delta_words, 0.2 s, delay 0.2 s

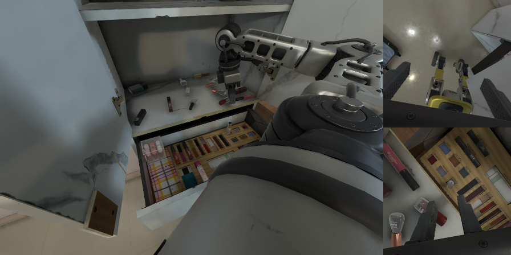R 159 292 460, 25 97 -1, -6 1 -100, 32. L -371 43 13, 1 100 1, 57 -2 82, 110. Base. Head -50 45. Camera 1313, 0 71 71, 100 0 0

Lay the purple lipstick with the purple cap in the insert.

R right 52 down 6 away 94 tipaway 1 ccw 24 tipright 4 L right 0 B500500500 E501500
